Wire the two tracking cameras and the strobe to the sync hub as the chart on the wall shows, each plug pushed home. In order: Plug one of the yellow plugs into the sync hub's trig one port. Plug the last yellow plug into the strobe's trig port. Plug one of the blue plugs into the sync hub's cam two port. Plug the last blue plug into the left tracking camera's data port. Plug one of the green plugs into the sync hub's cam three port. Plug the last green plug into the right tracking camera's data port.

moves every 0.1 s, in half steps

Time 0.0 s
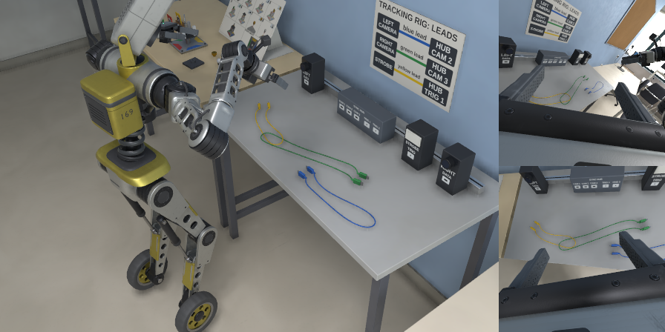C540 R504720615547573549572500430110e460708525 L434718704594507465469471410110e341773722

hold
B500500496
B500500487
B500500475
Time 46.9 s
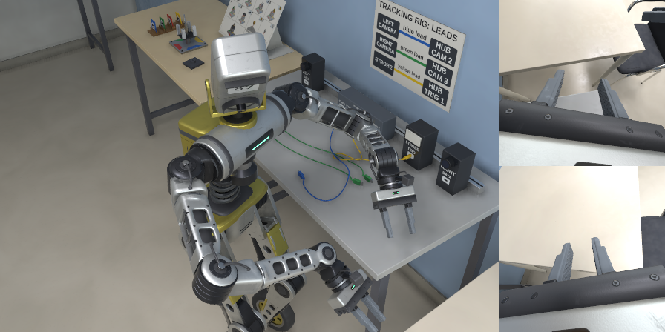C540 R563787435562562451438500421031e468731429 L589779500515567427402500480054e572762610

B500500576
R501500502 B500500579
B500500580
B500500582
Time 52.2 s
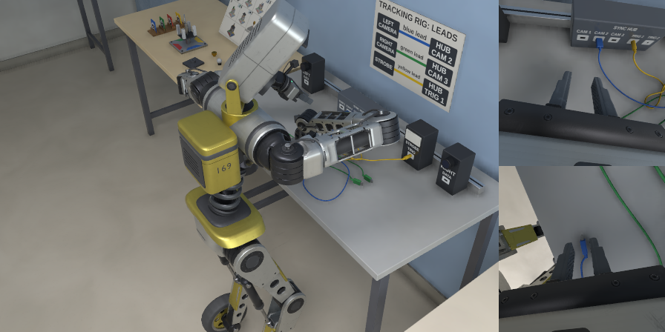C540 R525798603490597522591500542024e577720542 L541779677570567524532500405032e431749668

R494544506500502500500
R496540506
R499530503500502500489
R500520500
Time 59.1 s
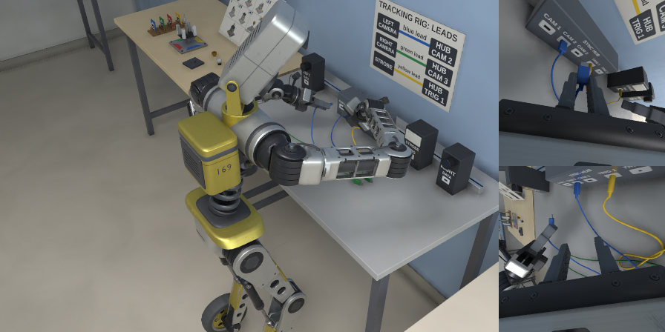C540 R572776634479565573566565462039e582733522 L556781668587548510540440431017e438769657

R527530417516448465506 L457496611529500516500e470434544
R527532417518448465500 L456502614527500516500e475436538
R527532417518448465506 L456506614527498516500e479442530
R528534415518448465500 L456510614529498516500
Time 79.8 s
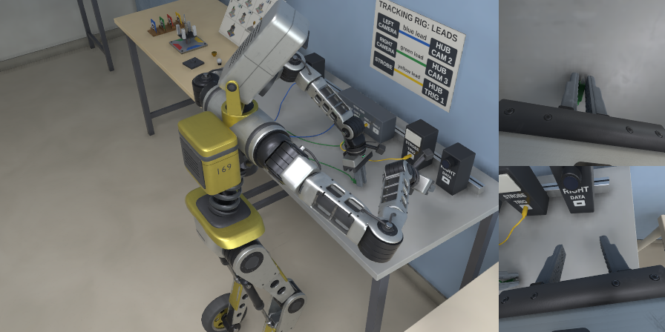C540 R616779550555567550568500426055e560735455 L577808585518597485435500424012e521720637

hold
L500500500500500500488
hold
hold
hold
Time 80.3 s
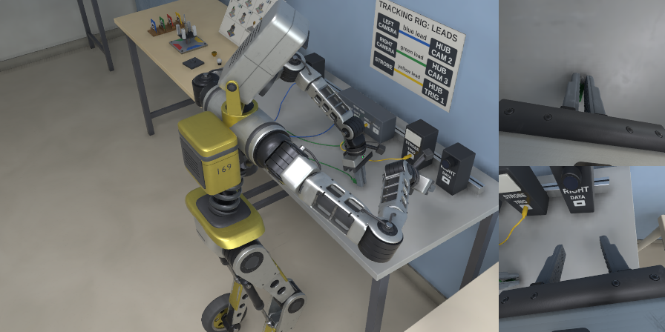C540 R616779550555567550568500426055e560735455 L577808585518597485435500424009e521720637

R492500509501500502503 L500490500
R482500521504498505496 L498476501497498499500
R467498539510496509500 L496460508493490498500
R455498553513494513496 L493450517489480499500e481462532
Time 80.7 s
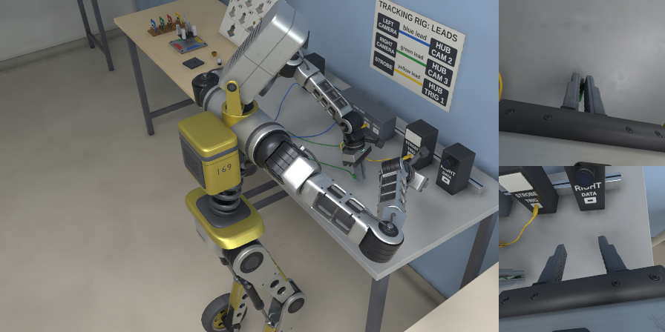C540 R612779554551567553569505428051e561737457 L577803585520597483438499422009e520717639

R446498565513492514500 L486448532482466498500
R443498568514492516497 L482452546475452496500
R441498569514494516500 L480456553471446495500
R443498568516492516497 L478460554469444496500
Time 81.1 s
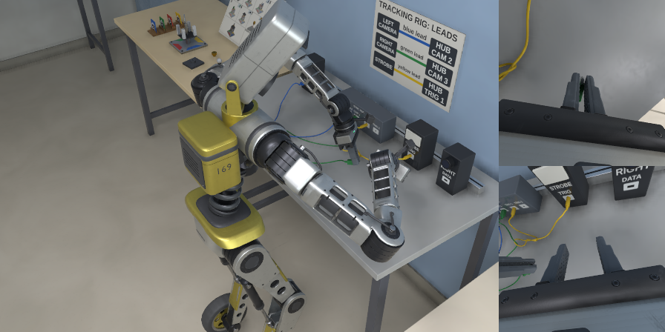C540 R600779569540566563571521433044e563745463 L573792594530592475466486407009e511709652

R442498566516492516500 L478466554469442496500
R442496566516492516497e512534540 L480468553469442496500
R443496568514492516500e510534543 L479472556469444496500
R443496568514492516496e507536546 L479476558471444495500
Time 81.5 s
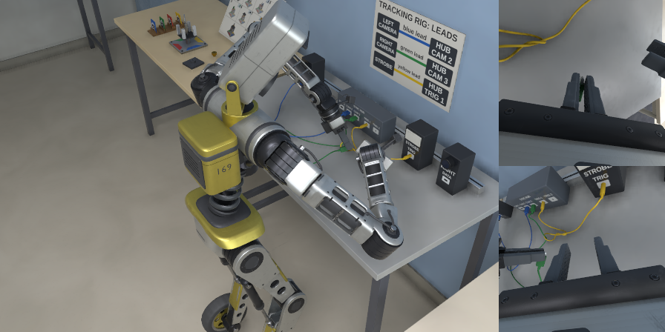C540 R586778585527562574571539441034e566753472 L568784608547583470511461408009e496706665

R440498567516494516500e501540548 L479482558471442495500
R442498566516492516500 L479486556469442496500
R442496566514492516500 L479488558469442496500
R442496566514492516500 L480492560469442496500
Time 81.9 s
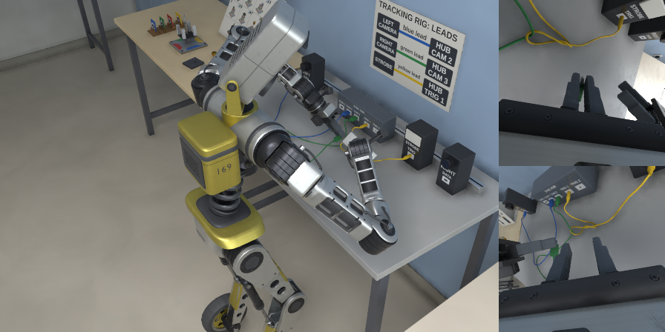C540 R573777600515556581568553450034e566762483 L564781620562575476544442432009e479713675

R442496566516492516500 L480496560470444493500
R444496565516492516503 L481500555473448494500
R445496563514494516500e488530551 L485502543480460496500e456524506
R450496557513494514497e486526547 L490502527487474498500
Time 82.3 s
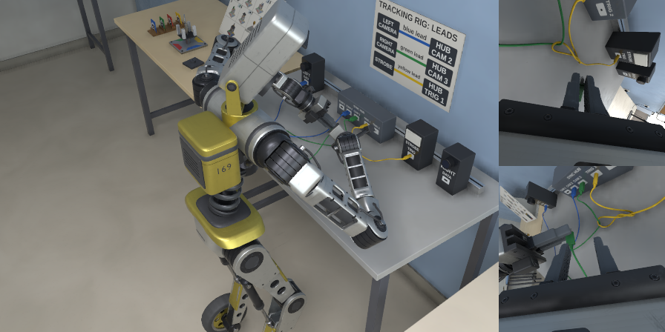C540 R561776614505548588564566461037e563770495 L560781631571569486560430462009e465722678

R463496542511496509500e489520535 L496500512494488500500
R475498525506496506500e491514522
R487498513503498503500e495506510 L500500500500500500500
hold
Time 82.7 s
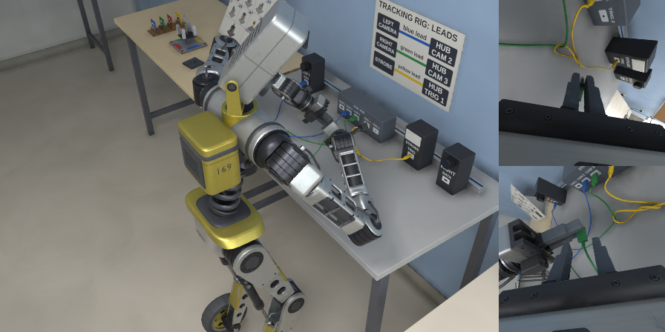C540 R556776619501544590562571465033e561773501 L559781632571569487562429465009e463722678

hold
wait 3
R498506507
R496512518
R491520530
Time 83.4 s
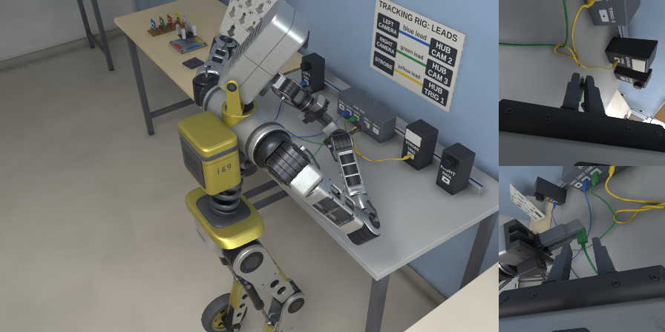C540 R556778622501544590562570465033e560774503 L559781632571569487562429465009e463722678

R491524535
R494520532
R498514524501500502485
R498508513
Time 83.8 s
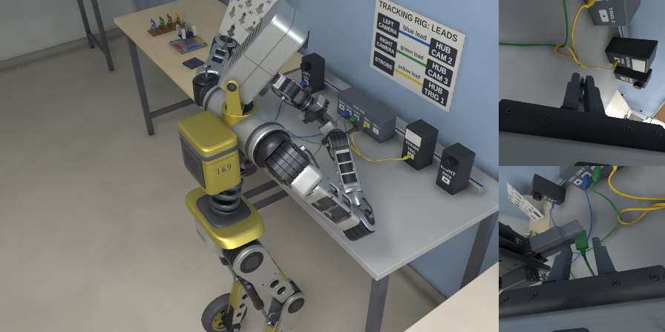C540 R555782628500544590561571465033e558776509 L559781632571569487562429465009e463722678

R500504506
hold
hold
hold
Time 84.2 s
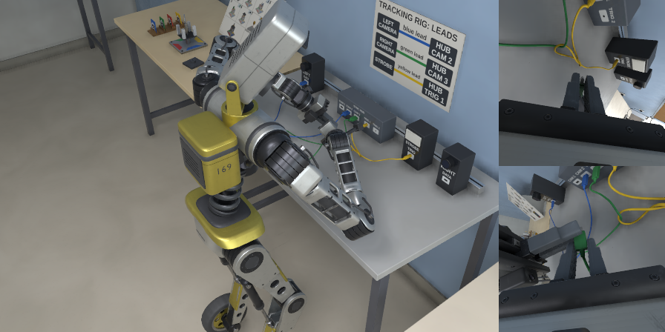C540 R555782628501544590561571465018e558776509 L559781632571569487562429465009e463722678

R500498500500500500482
hold
hold
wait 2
L502500499500500500514
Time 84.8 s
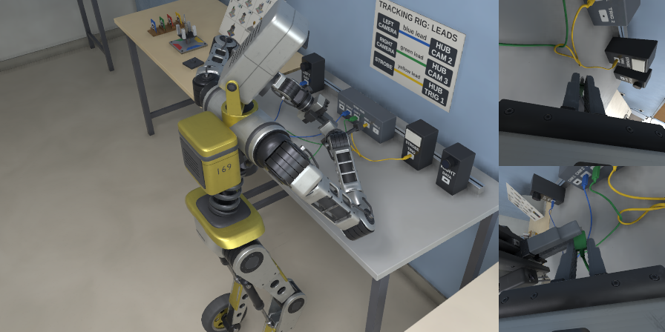C540 R555782628501544590561571465017e558776509 L559781632571569487562429465009e463722678

L502500499500500500503
L500500500500500500513
L496498501
L486488503
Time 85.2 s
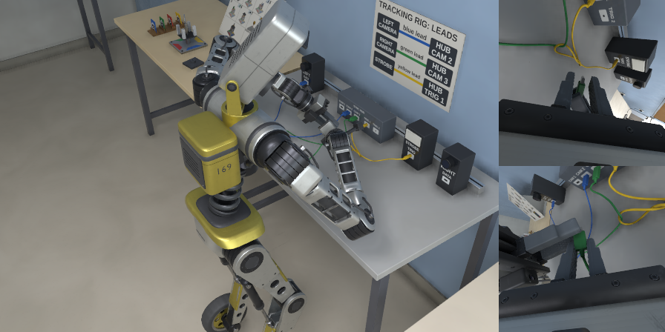C540 R555782628501544590561571465017e558776509 L559781632571569487562429465024e463722678

L472474505
R506500494497502499500 L464466512506502500504
R521498482494504496500 L461466522515506501500
R547496463490508491500 L467478534528514501509
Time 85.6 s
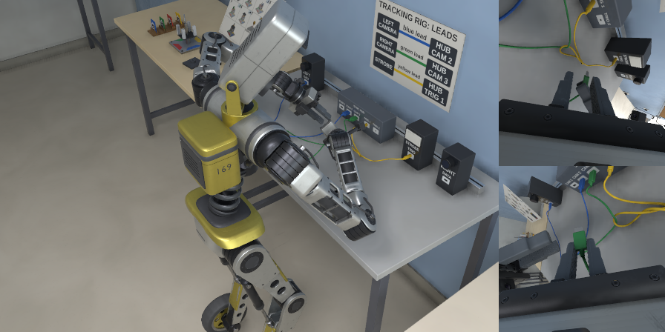C540 R558782626503546589562569462017e559776508 L551774636571570490560433457037e455719679

R573494442486514484500e528474457 L483496544541520503500
R591496427480518479500e531466449 L496510550550522504508e500484500
R600498422478518478500e528462446 L503514552552524504500e506486500
R602500419478518478500e524462446 L501514552554526503509e504490501
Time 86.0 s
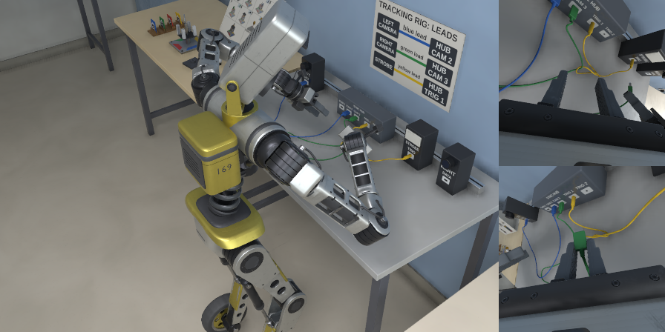C540 R578781610522556580565552445017e565769498 L550776647569572504551456426054e452715679

R601504417478520478500e518464446 L501514554554526503500
R603506417480520477500e512466449 L503514552552524504500
R603510417480518477500e507468453 L502512550551522502500
R603514417478518478500e504470456 L501510542543520502500
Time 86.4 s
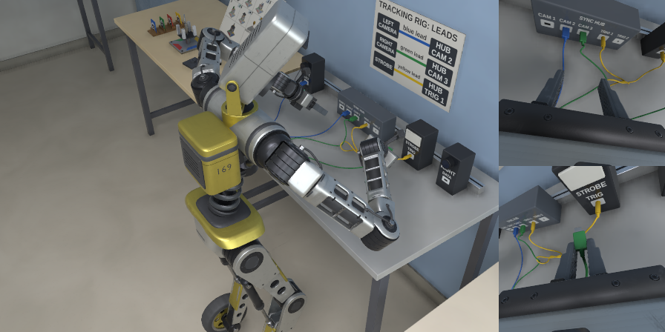C540 R600783591543563565563531429017e567761486 L550779658570569520536490407054e453715679

R601516417478520478500e502472463 L501506529528514503500e496512499
R601520417478520480500 L501502516517508501500e494520500
R600524416478520478500 Le497512499
R591530425480516479500
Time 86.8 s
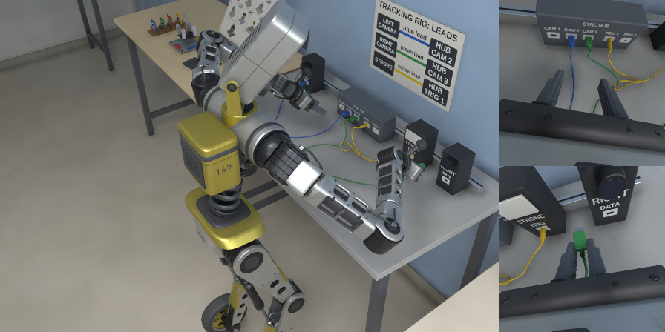C540 R622787573561563547555509417017e568756479 L551779661570567523531500405054e452717679

R576540445486514484500
R559548468490510491500 L500502500
R537552492494504496500
R521542506
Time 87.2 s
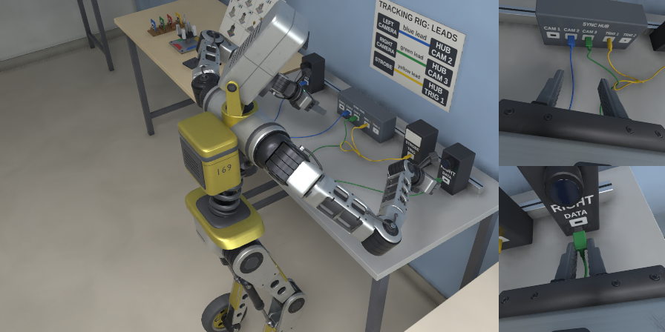C540 R633797568567562540551500414017e567758479 L551779661570567523531500405054e452717679

R511526507
R506512504
R503506501
hold
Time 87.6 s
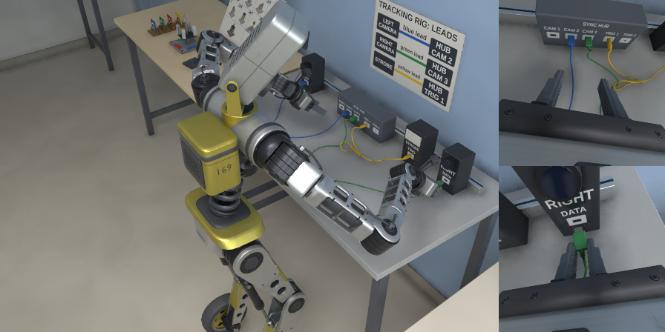C540 R634800568567562540551500414017e567760482 L551779661570567523531500405054e452717679

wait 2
R501498502
R505498503
R508500504
R508500506
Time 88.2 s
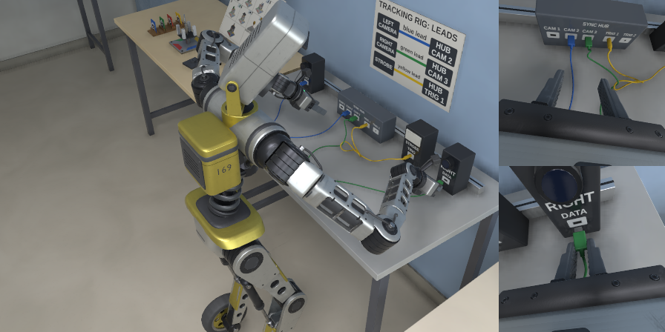C540 R635800569567562540551500414017e567760482 L551779661570567523531500405054e452717679

R508500506
R508500506
R508500506
R510500505
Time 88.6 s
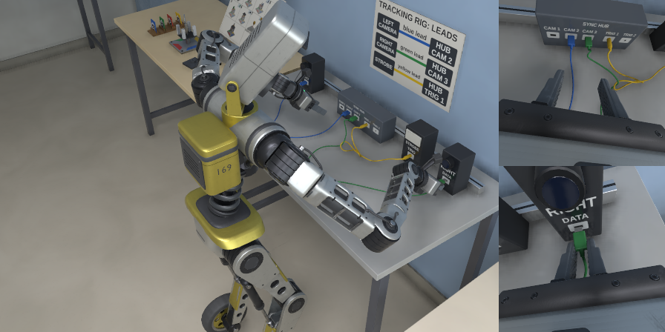C540 R637800570567562540551500414017e568760484 L551779661570567523531500405054e452717679

R510500505
R508498506
R511498507
R513498508
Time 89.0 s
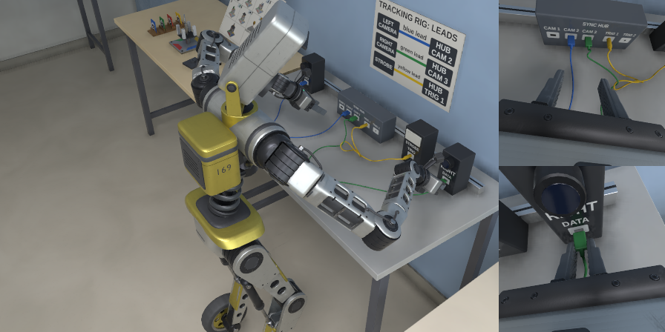C540 R638800571567563540551500414017e568760485 L551779661570567523531500405054e452717679

R513498508
R516498509
R513498508
R510498505
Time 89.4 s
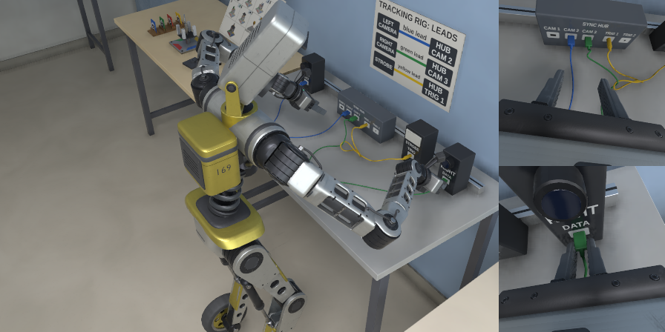C540 R639800572567563539551500414017e569760487 L550779661570567523531500405054e452717679

R506498504501500497500
R503498501
R500498500
R497498499
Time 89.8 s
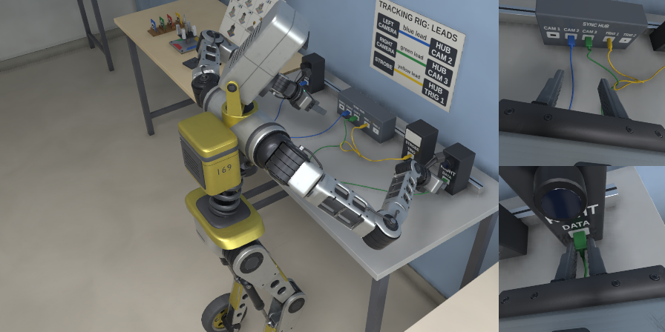C540 R639800572568562540551500414017e568760486 L551779661570567523531500405054e452717679

hold
hold
R497498499500500500508
Re501492497
R497498499500500500515
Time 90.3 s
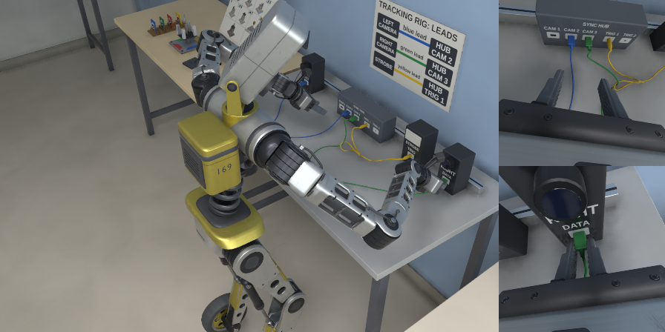C540 R639800572568562540551500414017e568760486 L551779661570567523531500405054e452717679

R495496497500500500513
R490492495
R484484489
R476472485
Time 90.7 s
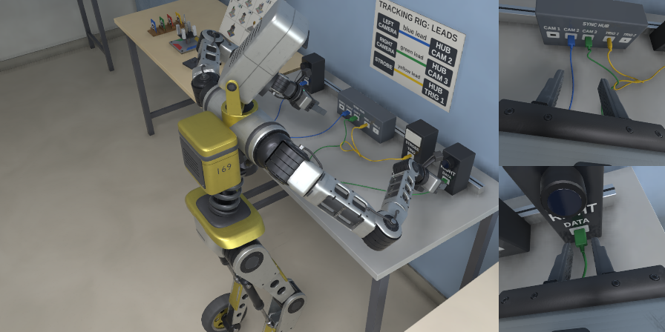C540 R637797570568562540551500414030e568759484 L551780661570567523531500405054e452717679

R463456479
R452444472500500500517
R444438466
R439436464500500500521
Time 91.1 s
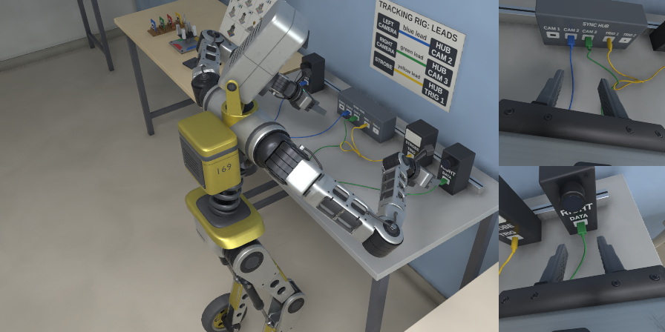C540 R626785563568562540551500414059e566754475 L551779661570567523531500405054e452717679

R437440462
R439446464
R452460472
R471474482
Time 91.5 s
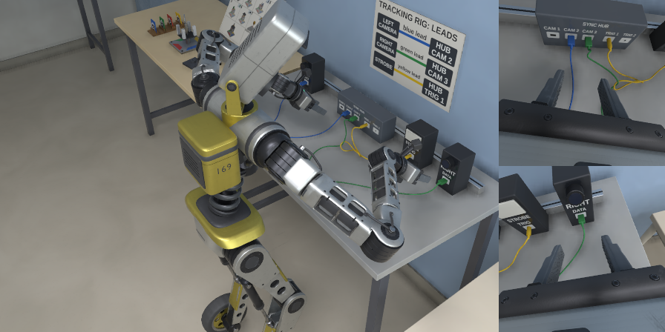C540 R615775557568562540551500414060e564747465 L551779661570567523531500405054e452717679

R487488492
hold
hold
hold
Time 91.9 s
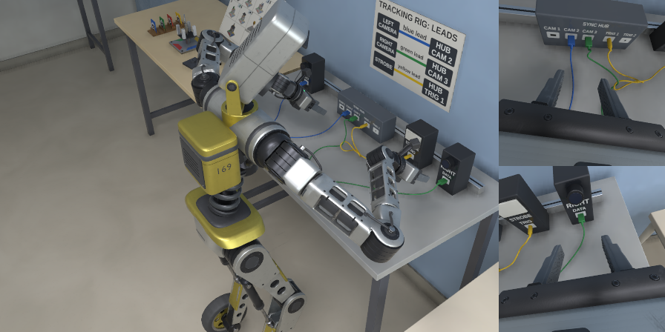C540 R613774556568562540551500414060e563745463 L551779661570567523531500405054e452717679

hold
hold
hold
hold
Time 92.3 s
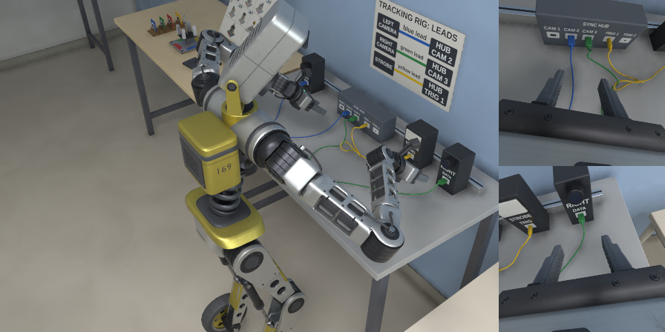C540 R613774556568562540551500414060e563745463 L551779661570567523531500405054e452717679

hold
hold
hold
hold
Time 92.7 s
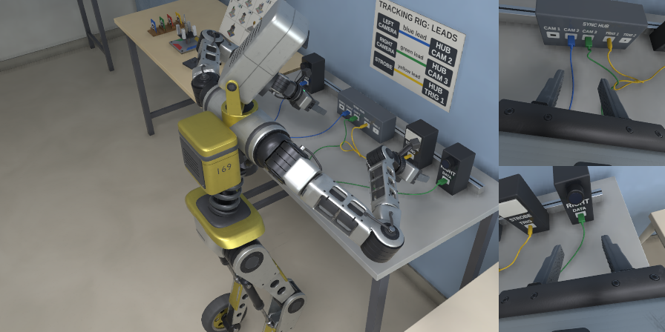C540 R613774556568562540551500414060e563745463 L551779661570567523531500405054e452717679

done
